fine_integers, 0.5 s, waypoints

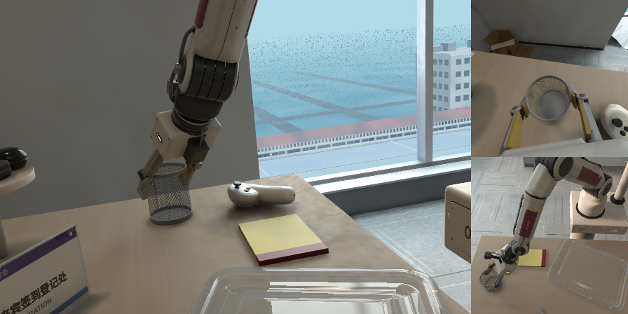R 454 -506 68, 29 -61 -74, -90 -43 0, 77. Camera 469 354 325, -17 -95 -25, -97 20 -10
45384,-50622,6755,22106,-13940,8639,7689

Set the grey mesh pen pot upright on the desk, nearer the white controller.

45374,-50617,6381,22174,-13981,8576,11282
